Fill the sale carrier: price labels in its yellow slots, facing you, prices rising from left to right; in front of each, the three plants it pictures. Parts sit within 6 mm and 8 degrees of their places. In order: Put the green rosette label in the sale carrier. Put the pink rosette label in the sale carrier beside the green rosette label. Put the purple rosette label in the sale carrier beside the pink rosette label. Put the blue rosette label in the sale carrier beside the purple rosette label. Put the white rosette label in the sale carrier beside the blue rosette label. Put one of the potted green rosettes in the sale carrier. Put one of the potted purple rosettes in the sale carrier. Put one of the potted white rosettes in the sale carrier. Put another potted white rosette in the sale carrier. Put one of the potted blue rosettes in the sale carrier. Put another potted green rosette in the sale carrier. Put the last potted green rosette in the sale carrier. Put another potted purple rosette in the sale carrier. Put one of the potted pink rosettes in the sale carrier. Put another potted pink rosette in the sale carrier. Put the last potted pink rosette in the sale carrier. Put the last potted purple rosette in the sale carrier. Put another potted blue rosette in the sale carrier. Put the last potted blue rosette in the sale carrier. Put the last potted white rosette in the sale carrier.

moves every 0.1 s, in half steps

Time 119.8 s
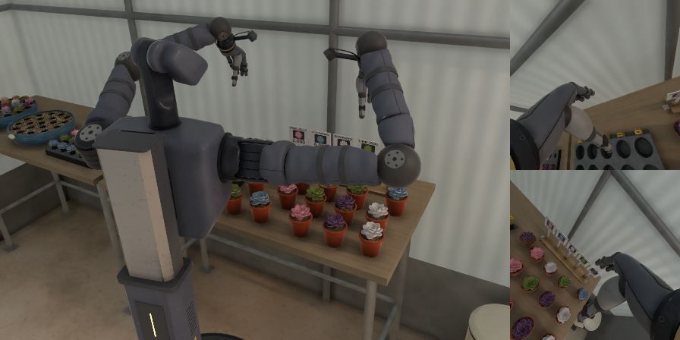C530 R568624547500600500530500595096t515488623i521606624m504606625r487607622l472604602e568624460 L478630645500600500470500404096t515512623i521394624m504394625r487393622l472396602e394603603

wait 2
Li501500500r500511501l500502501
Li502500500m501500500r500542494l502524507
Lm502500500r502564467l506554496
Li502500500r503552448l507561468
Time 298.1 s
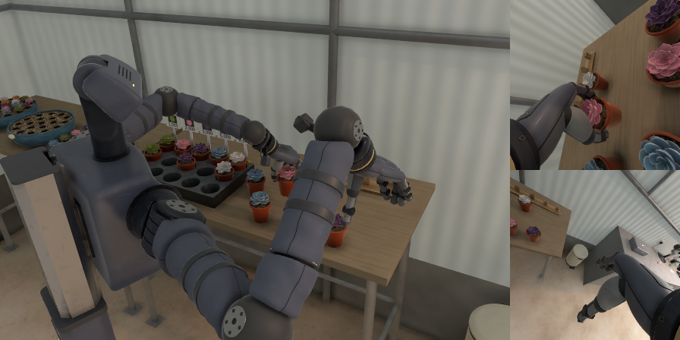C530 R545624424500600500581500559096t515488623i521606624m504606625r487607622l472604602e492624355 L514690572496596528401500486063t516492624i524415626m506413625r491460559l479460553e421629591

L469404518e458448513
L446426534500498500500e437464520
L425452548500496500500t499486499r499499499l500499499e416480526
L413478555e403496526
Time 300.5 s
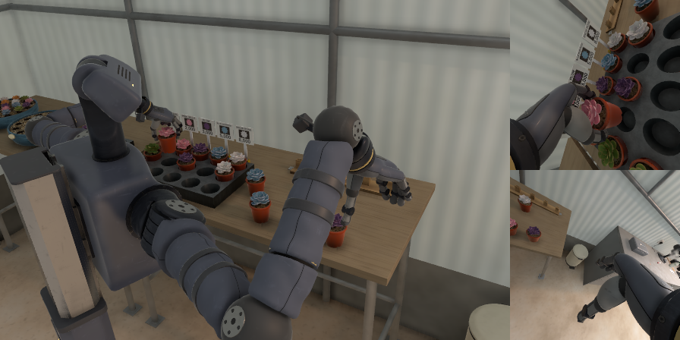C530 R544624424500600500581500559096t515488623i521606624m504606625r487607622l472604602e492624355 L404683642492596526405500469063t515492624i524415626m506413626r490457556l478458551e325641573

L489534508
L500518500
hold
Lt501487500m501508499
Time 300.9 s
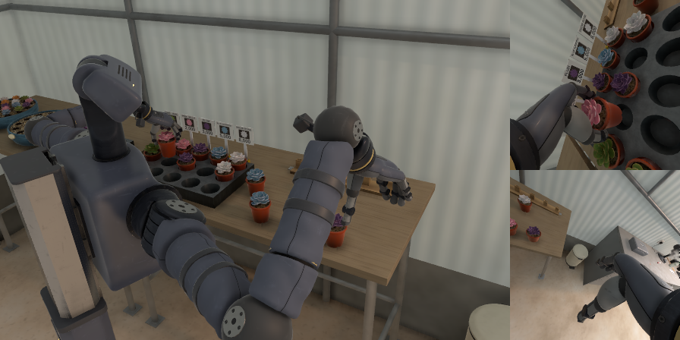C530 R544624424500600500581500559096t515488623i521606624m504606625r487607622l472604602e492624355 L404687642492596526405500469063t515492624i524415626m506413626r490457556l478458551e325641573

hold
L500500500
L500508500
L498520499
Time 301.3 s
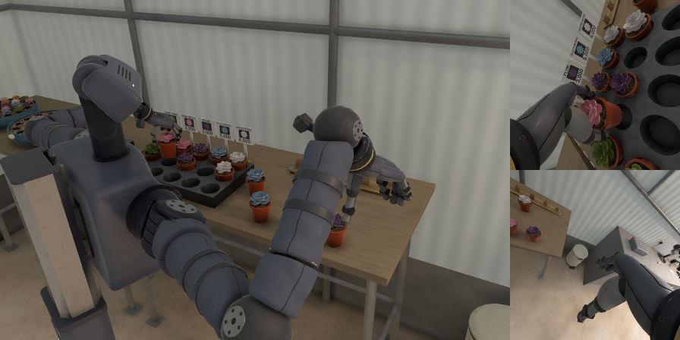C530 R544624424500600500581500559096t515488623i521606624m504606625r487607622l472604602e492624355 L404688642492596526405500469063t515492625i524415626m507413626r490457556l478458551e325641573

L497540501
L499558502
L500562500
L500554500e505502504
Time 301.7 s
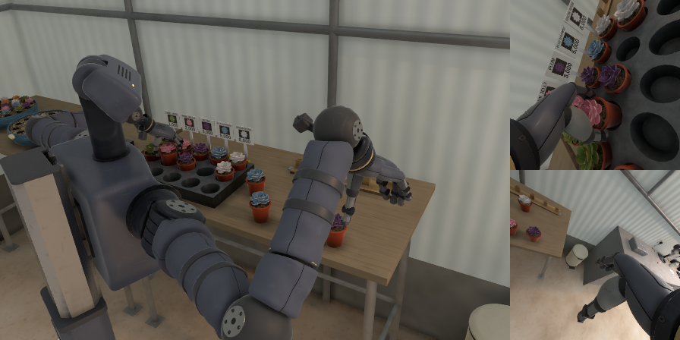C530 R544624424500600500581500559096t515488623i521606624m504606625r487607622l472604602e492624355 L404701642492596525405500469063t515492625i524415626m507413626r490457556l478458551e325640573

L500538500e505504504
L500522500t501489499i499505500m500506499
Lt500496500i500502500m500502500
Lt500501500i500499500m500499500
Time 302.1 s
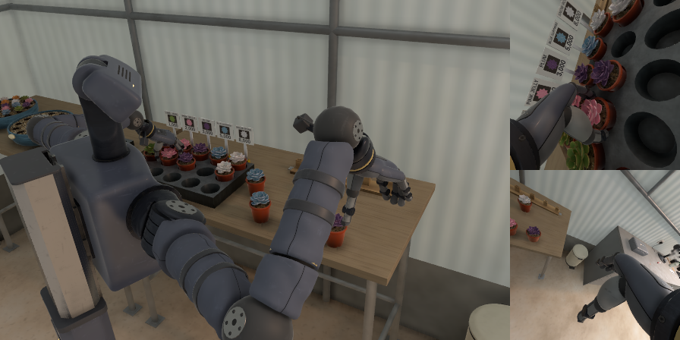C530 R544624424500600500581500559096t515488623i521606624m504606625r487607622l472604602e492624355 L404705642492596526405500469064t515492624i524414625m506413626r490457556l478458551e326640574

Lt500502500i500498500m500498500
Lt500503500i500497500m500497500
Lt500504500i500496500m500496500
Lt500508500i500492500m500493500r500502504l500501504
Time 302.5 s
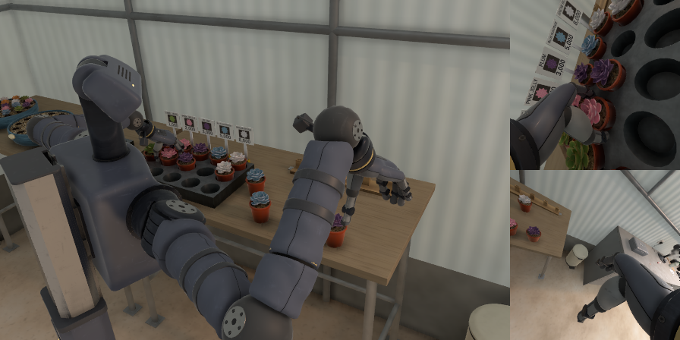C530 R544624424500600500581500559096t515488623i521606624m504606625r487607622l472604602e492624355 L404705643492596526405500469072t515496624i524410626m506409626r490457556l478458551e326640574

Lr500501504l500501503
Lr500502507l501502506
L500498500t500502500l500501503
L500486500r500500504
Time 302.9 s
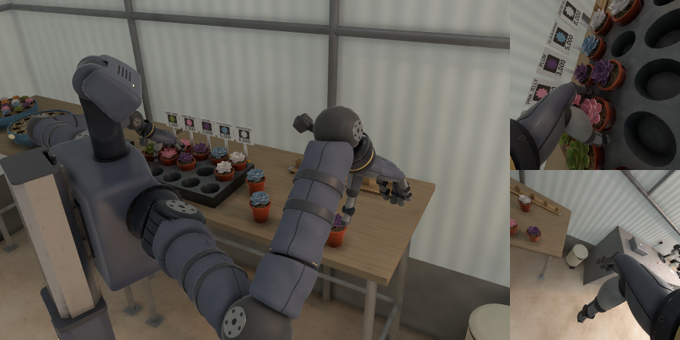C530 R544624424500600500581500559096t515488623i521606624m504606625r487607622l472604602e492624355 L404705642492596526405500469083t515502624i524404626m506404626r490460563l478460556e326640574

L500468500r500500502l500500502
L502442496r500500502
L509422491r500500502
L531428473l500500502
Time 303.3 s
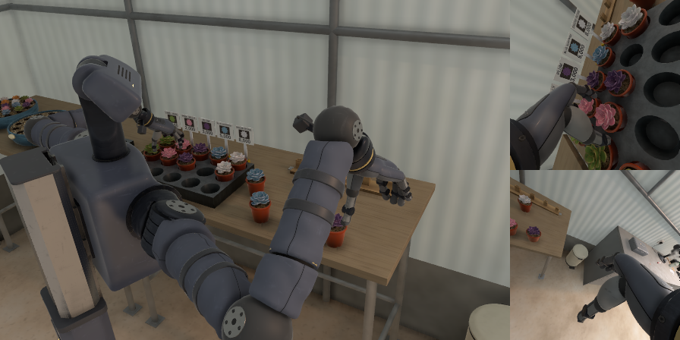C530 R544624424500600500581500559096t515488623i521606624m504606625r487607622l472604602e492624355 L405691641492596526405501469083t515502624i524404626m506404626r490459565l478461558e325640573

L552446452499502502500r500500501e509502509
L568472438
L577492433500502500500l501500500
L579500429500504500500
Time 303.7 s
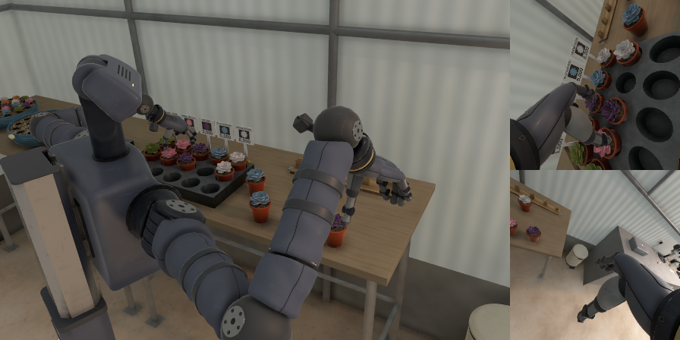C530 R544624424500600500581500559096t515488623i521606624m504606625r487607622l472604602e492624355 L421686627492596526404500471083t515502624i524404626m506404626r490460566l479461559e328639576

L577500429
L577500429500504500500
L577500429
L576500430500504500500
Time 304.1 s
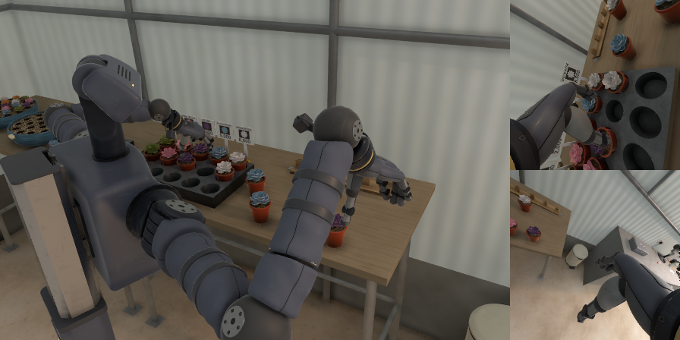C530 R544624424500600500581500559096t515488623i521606624m504606625r487607622l472604602e492624355 L438686611492596527404500473083t515502624i524404626m506404626r490460566l479461559e337635584

L576500430
L577500429498504499500
L577500429498504499500e584474539
L576500430501504498500e592470536
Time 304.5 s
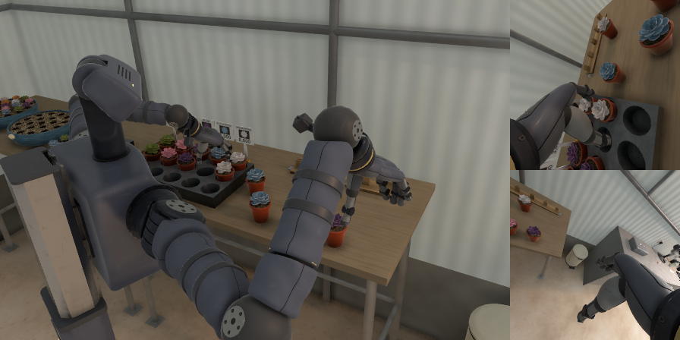C530 R544624424500600500581500559096t515488623i521606624m504606625r487607622l472604602e492624355 L455686595493596527403500476083t515502624i524404626m506404626r490460566l479461559e354631593

L578498431501504498500
L577500429500504500500
L577500429500504500500
L576500430500504500500
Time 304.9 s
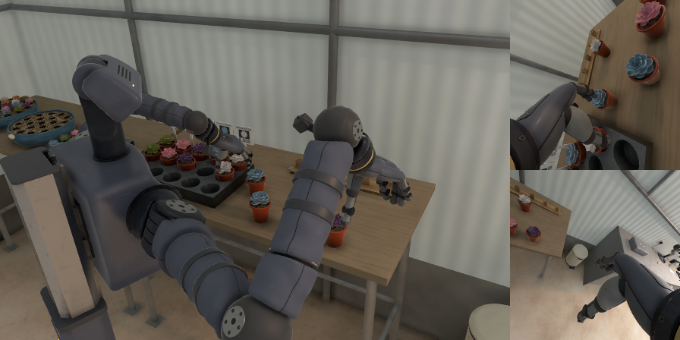C530 R544624424500600500581500559096t515488623i521606624m504606625r487607622l472604602e492624355 L472686579494596527402500479083t515502624i524404626m506404626r490460566l479461559e378626599

L576500430500504500500e611482501
L577498429498504499500e612482490
L577500429500504500500e611490483
L576500430500504500500e609492473
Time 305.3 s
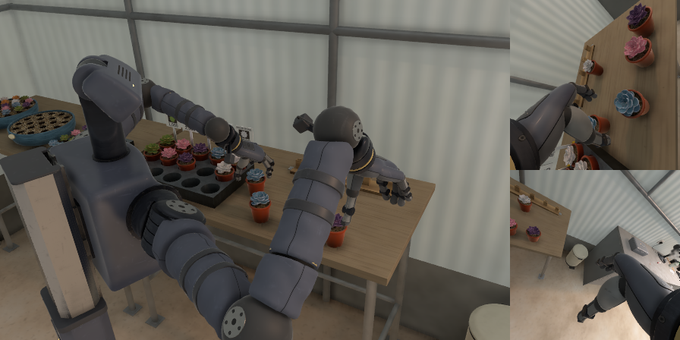C530 R544624424500600500581500559096t515488623i521606624m504606625r487607622l472604602e492624355 L490686564494596527402499482083t515502624i524404626m506404626r490460566l479461559e403623597

L576500430
L574500430501504498500
L574500430501504498500
L576500430500504500500e590498448
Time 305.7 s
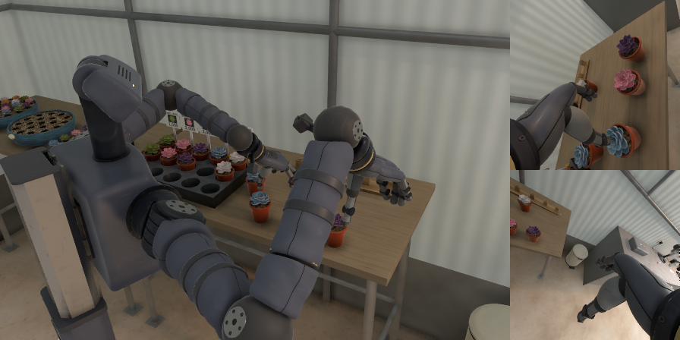C530 R544624424500600500581500559096t515488623i521606624m504606625r487607622l472604602e492624355 L507686548495596528401499484083t515502624i524404626m506404626r490460566l479461559e426623588

L576504430e585502444
L570514434499502497500e573512447
L559524444499502497500
L536528467
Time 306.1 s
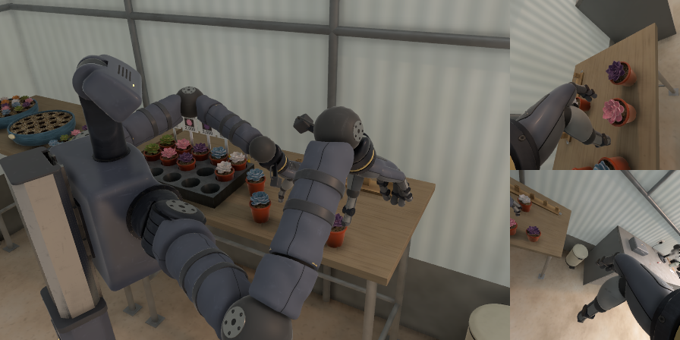C530 R545624424500600500581500559096t515488623i521606624m504606625r487607622l472604602e492624355 L521690534495596527401499486083t515502624i524404626m506404626r490460566l479461559e443625576

L516528486
L504518497
hold
hold
